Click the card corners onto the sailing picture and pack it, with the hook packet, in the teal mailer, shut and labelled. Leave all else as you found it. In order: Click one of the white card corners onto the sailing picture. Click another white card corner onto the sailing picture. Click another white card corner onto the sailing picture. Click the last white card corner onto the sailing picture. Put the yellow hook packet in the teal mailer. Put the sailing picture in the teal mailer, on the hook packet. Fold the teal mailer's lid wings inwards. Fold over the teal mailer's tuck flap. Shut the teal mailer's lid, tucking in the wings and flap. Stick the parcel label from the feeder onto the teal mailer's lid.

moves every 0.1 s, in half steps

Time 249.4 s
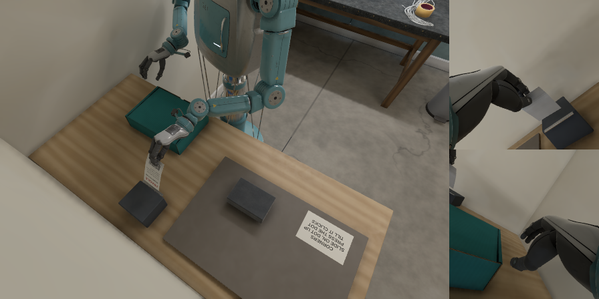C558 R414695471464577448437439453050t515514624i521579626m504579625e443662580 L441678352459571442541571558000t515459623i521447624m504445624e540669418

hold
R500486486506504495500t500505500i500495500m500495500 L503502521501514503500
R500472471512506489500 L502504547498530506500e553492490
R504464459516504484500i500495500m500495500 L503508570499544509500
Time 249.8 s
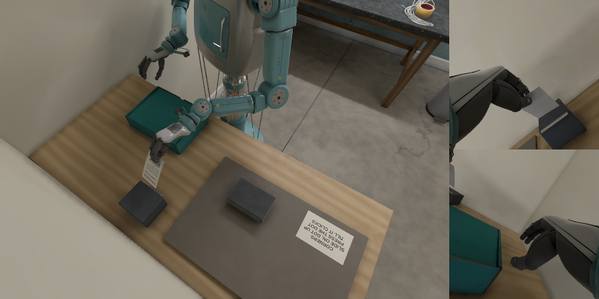C558 R414694469465580451434442452046t515516624i521577626m504577625e442664576 L441678355455570445544571555000t515459623i521447624m504445624e545668417

R504466455517502482500t500504500i500494500m500495500 L503508584498554511500
R503468449519498476500i500495500m500495500 L503508592499558512500
R502470443519494472500t500503500i500496500 L501508590499560512500
R503476442516488470500t500503500 L500510589499560512500
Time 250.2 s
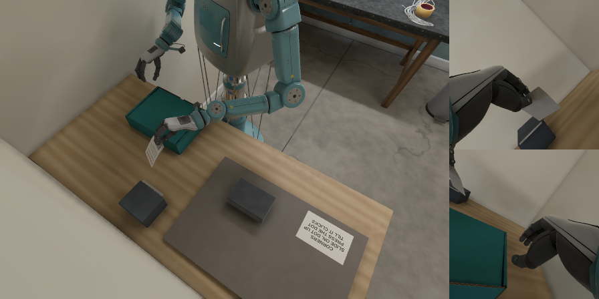C558 R415687458480591463426461445034t516521624i521570626m504570625e435666562 L441680375430564469556576532000t515459623i521447624m504445624e558665415

R504486445513482470500t500499500m499500500 L500510589498560511500m500502499
R500494450509478472500t500506500i500495499m500498500 L499508591498560511500
R501498452505476472500t499501500i500499500m500500501 L499508591499560512500
R501506455501474474500t500504500i500498500m500499500 L498508588499560512500
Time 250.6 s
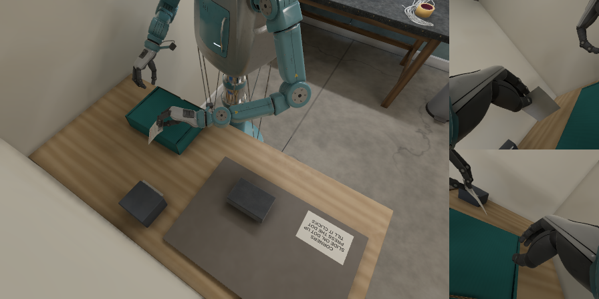C558 R416685448501595468428479434030t516523624i521567625m504569625e427664550 L441681393419559496559580509000t515459623i521447624m504446624e561663413

R502512458497472476500t499500500i500502500m500501500e462476481 L498508588499560512500
R500514464495474479500i500502500 L495508589498560511500
R497514472494476484500 L495508586498558511500t500498499e451504484
R499514477495480487500 L495506572499548509500
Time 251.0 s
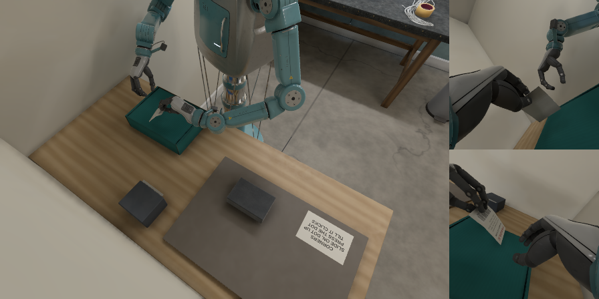C558 R417687439523592469441488420030t515525624i521569625m504569625e420659546 L440683415422552534549585481000t515459623i521447624m504446624e555663409

R501512481495484489500 L496506553500536507500
L498502528499520504500
R501502496
hold
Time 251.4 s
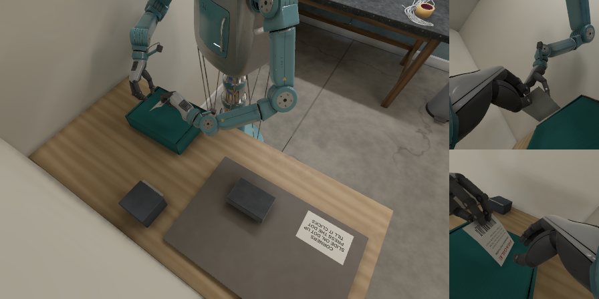C558 R418689437530590469446489416030t515525624i521569625m504569625e419658545 L440683422427549546542587474000t515459623i521447624m504446624e549663408

L500500500
hold
hold
hold
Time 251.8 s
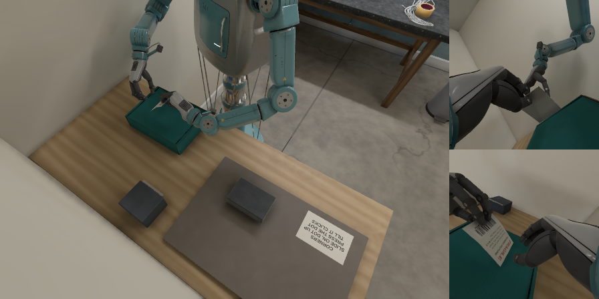C558 R418689437530590469446489416030t515525624i521569625m504569625e419658545 L440683422427550546542587474000t515459623i521447624m504446624e549663408

L500514500
L500528500500502500500
L503536499
R501502498 L504536498498500499500
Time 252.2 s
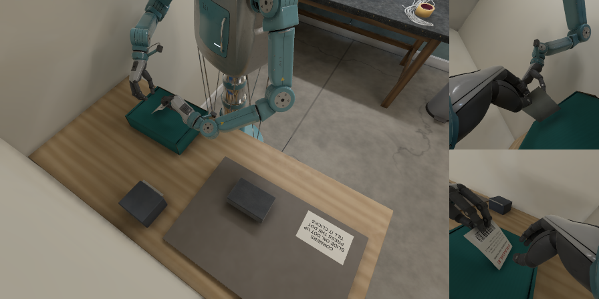C558 R418689437530590469446489416030t515525624i521569625m504569625e419658545 L440689422427550547542587473000t515459623i521447624m504446624e548664409

R511518495 L508534496
R520534489498500499500 L512532493
R525544485 L513532492
R525544485 L513532492
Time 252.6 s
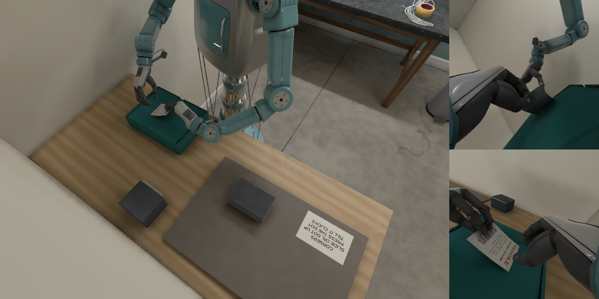C558 R422696434530590468446489416030t515525624i521569625m504570625e422660543 L442696421427550546542587473000t515459623i521447624m504446624e547665411

R520540489 L513534492
R513534492 L510532492
R505526496 L505520496
R501518498
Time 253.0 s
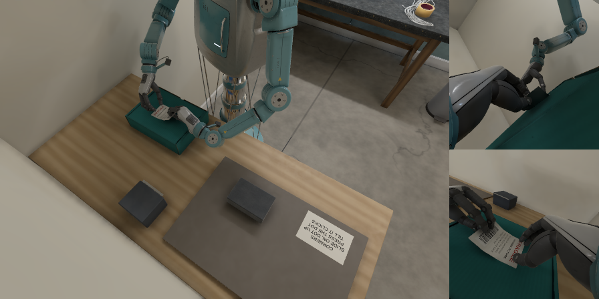C558 R424702433530590468446489416030t515525624i521569625m504570625e425663542 L444701420427550547542587473000t515459623i521447624m504446624e545666412

R500514500
R500514500
hold
hold
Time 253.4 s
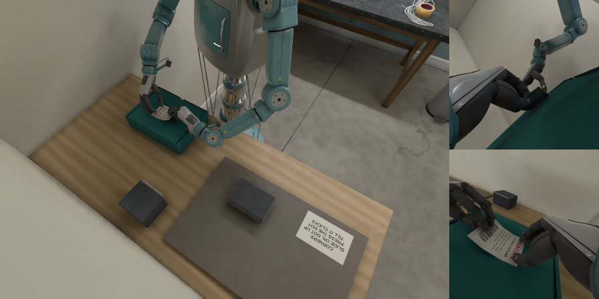C558 R424704433530590468446488416030t515525624i521569625m504570625e426663542 L444701420427550546542586473000t515459623i521447624m504446624e545666412

hold
R500510500
R503512499t500500501
R511512495
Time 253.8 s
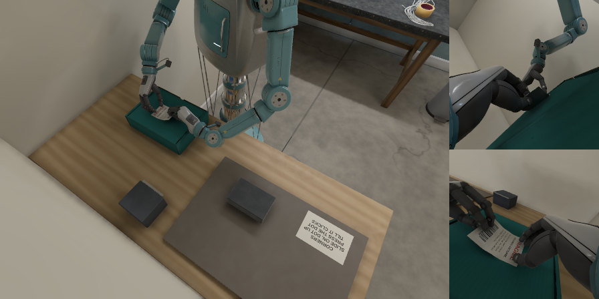C558 R424704433530590468446488417030t515525624i521569625m504569625e426663541 L444701420427550546542586473000t515459623i521447624m504446624e545666412

R520512489
R526512486
R530512484t500498500
R529512486
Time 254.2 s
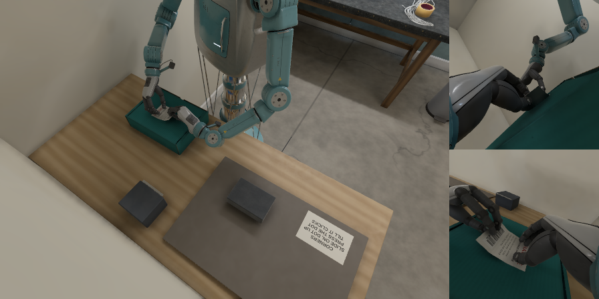C558 R428704430530590468446488417028t515527624i521569625m504569625e428665539 L444701420427550546542586473000t515459623i521447624m504446624e545666412

R527512485t500496500
R529512486m500501501
R526512486t500496501
R521512490
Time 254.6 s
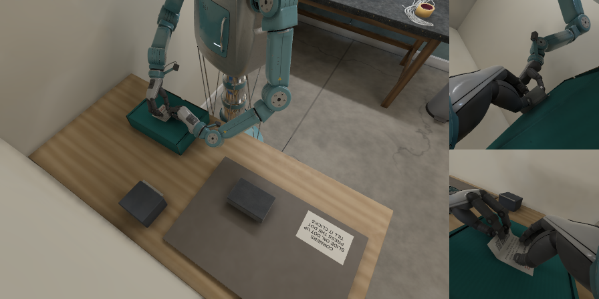C558 R433704427530590468446488416029t513526624i521569625m504569625e431666536 L444701420427550546542586473000t515459623i521447624m504446624e545666412

Rt502496501
Rt502496501
R505512503500500500500t502496501 Lt501496499
Rm500501501
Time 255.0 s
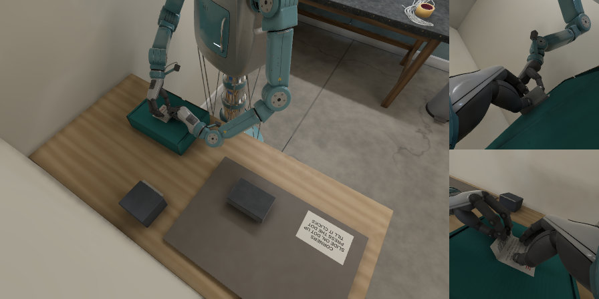C558 R433704427530590468446488417029t516525624i521569625m504569625e432666536 L444701420427550546542586473000t515460623i521447624m504446624e545666412

Rt501495501
Lt500498500i500501500m500501500
Lt500500499i499500500m500499500
Lt500501500i500499500
Rt499496501 Lt500502500i500498500m500498500
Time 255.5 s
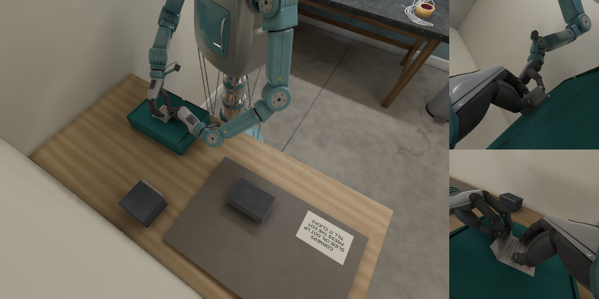C558 R433704427530590467446487417030t517524625i521569625m504569625e432666536 L444701420427550546542586473001t515462623i521446624m504446624e545666412

Lt500502500i501497500m500497500
Rt498496501 Lt500503500i500497500m500497500
Lt500507500i500494500m500494500
Rt498495500 Lt500508501i500494501m500495501
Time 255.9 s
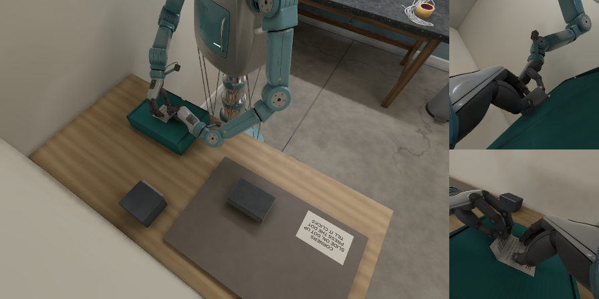C558 R433704427530590467446488417030t516525625i521569625m504569625e432666536 L444701420427550546542586473007t515464623i521443624m504442624e545666412

Lt500509501i500495501m500495501
Rt498495500 Lt500508501
R503512502 Lt500508501i500498500
Lt500507502i500499500m500499501
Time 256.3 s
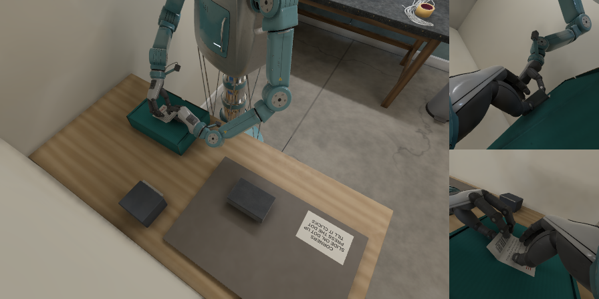C558 R433704427530590467446487417030t516524624i521569625m504569625e432666536 L444701420427550546542586473017t515469623i521438625m504437625e545666412

hold
hold
Rt498495500 L508502496t500503501
L517502490
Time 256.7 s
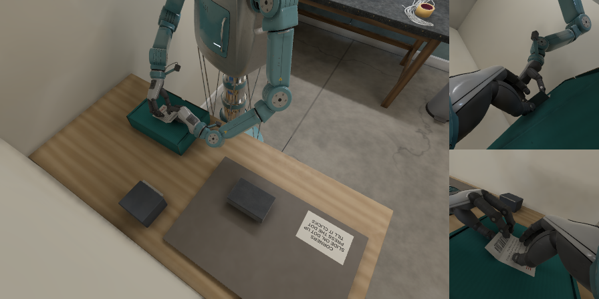C558 R433704426530590467446487417030t516524624i521569625m504569625e432666536 L445701419427550546542586473022t515474625i521437625m504436626e546666412

L523498484t500500501
Rt497497501m499502501 L528498480501502498500t500499500
Rt499502500i500498500m499499500 L530496477
R499512502t499509499i500495499m500497499 L532496478500498500500t500497499
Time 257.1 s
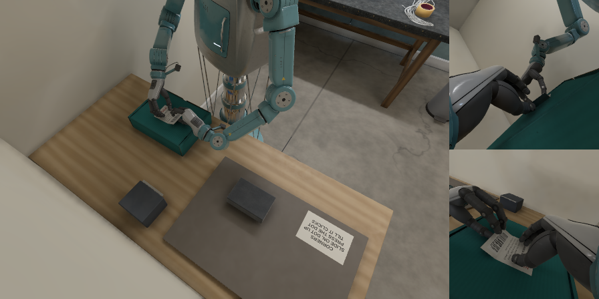C558 R434704426530590467446488417032t516522624i521569625m504569625e432666536 L450700416428550547543586473021t515473625i521437625m504436626e549664410

R508512496t500515497i500491498m500495498 L535490478499492497500t500497499
R521512490t500512498i500494499m500496499 L545482473500484493500
R532510485t500505499i500499500m500499500 L553476468500478490500
R533508484t499491502i500507502m500505503 L559474467498476489500
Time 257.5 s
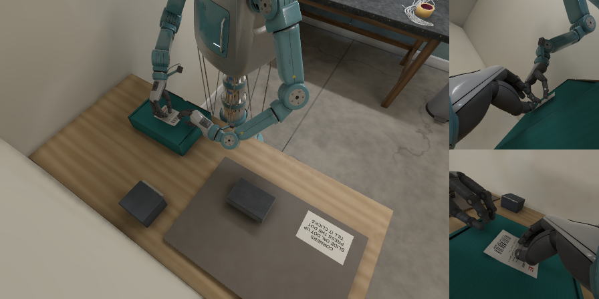C558 R437704424530590468446488417014t516534622i521562624m504564623e435667533 L459697410426554539549584477019t515470624i521437625m504436626e562661409

R534508482m500507503 L556472468498474489500
R531508483m499507504 L550474469498474489500
R531510483t500493501i500502500m499506503 L532484481
R530510484t500494501m499505502 L513494492499494497500
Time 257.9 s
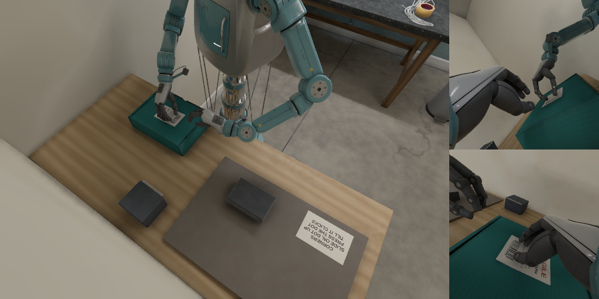C558 R443704421530590467446487417027t515527624i521569626m504569625e439668530 L469692404425560527558580484019t515470624i521437625m504436626e576654410

R521512490t500494501
hold
hold
R506502499m501503502
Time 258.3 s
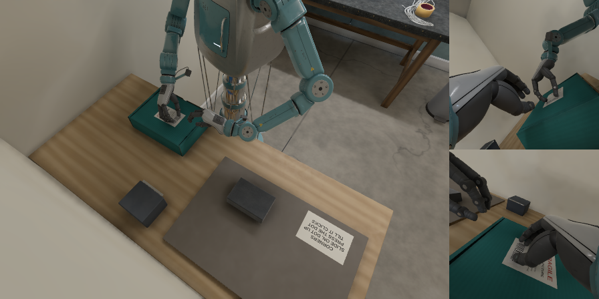C558 R445704419530590467446487417030t515525624i521569626m504570625e440669528 L469692404425560526559580485019t515470624i521437625m504436626e577653410

R508492498
R517490492m501502501
R524492490t500501500m500498499 L500500500
R521502490t500503500m500497499e505498489
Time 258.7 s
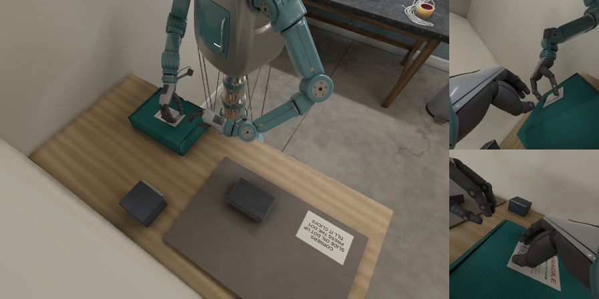C558 R448702418530590468446488416035t515521625i521569626m504573627e442669527 L469692404425560526558580485019t515470624i521437625m504436626e577653410

R513510495m500497499e502498494
R504516498m500498499e501500498
R501516498e504502501
R500514500
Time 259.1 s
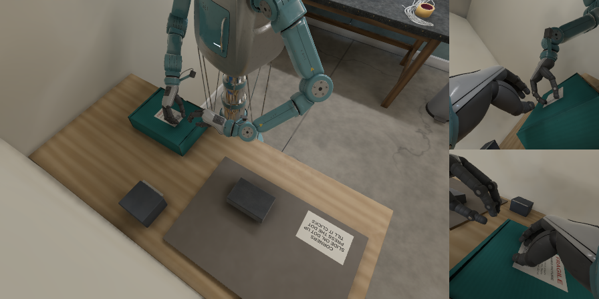C558 R450704417530590468446488416030t515524625i521569626m504569625e442669526 L469692404425560526558580485019t515470624i521437625m504436626e577653410

Rt500500499
hold
hold
Rt499501500
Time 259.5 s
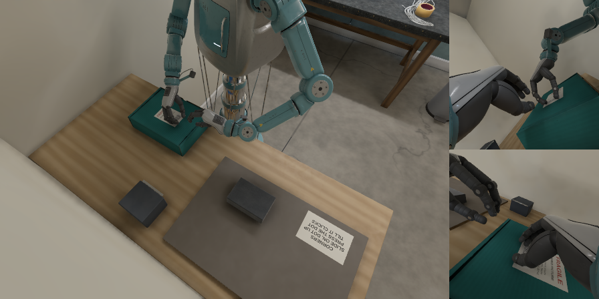C558 R450704417530590468446488416030t516524624i521569626m504569625e442669526 L469692404425560526558580485019t515470624i521437625m504436626e577653410

R502502501t499494500i500506500m499508501 L502498504500498500500t500505500i500494500m500495500
R502484501t499487500i500512500m499516501 L508490510499494497500t500511500i500488500m500489500
R497454505t499481500i500514500m499521500 L512482518499488494500t500516500i500484500m500484500
R492420512499500502500t500488500m500512500 L515478525500486493500t500516500i500484500m500484500
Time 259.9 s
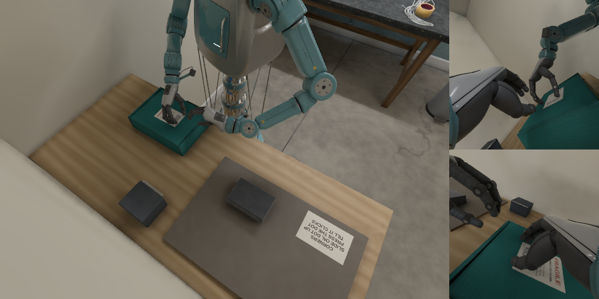C558 R450702417530590468446489416047t515516624i521577626m504579626e441668526 L470691405425561524560579486032t515477625i521429625m504429626e581652412

R479416534497502508500t500495501m500503500 L515476527500484493500
R463438562496506517500t500501500m501497500 L516474530498482492500t500506500
R452460586495508521500 L518472534498480492500
R447468592494510523500 L520470535500480490500
